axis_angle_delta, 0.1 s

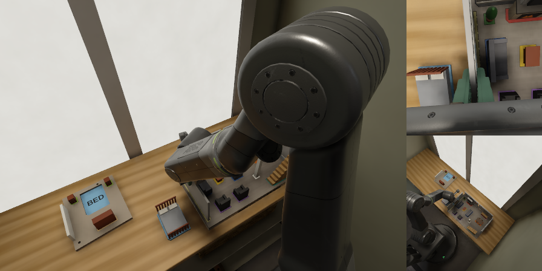R 497 33 115, 25 -1 -97, -5 -100 -1, 8. Base. Camera 123 221 731, 60 -38 -70, -55 -84 -2

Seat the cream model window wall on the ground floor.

position: -0.1 0.0 0.0; rotation: 0.26 0.96 -0.01 0.5; gripper: 2.3
base: 0.0 0.0 0.0
